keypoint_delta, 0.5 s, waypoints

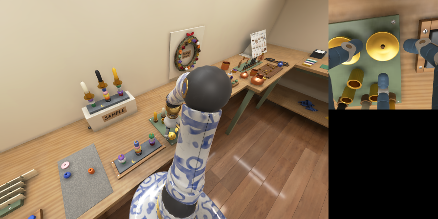R 42 623 456, -1 100 1, -100 -1 0, 64, tips 0 -40 147, 35 20 147, -35 20 147. Base. Camera 683, 0 69 72, 100 0 0

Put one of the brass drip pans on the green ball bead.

R499529499505500501496500501t500500500i500500500m500500500 B500500500
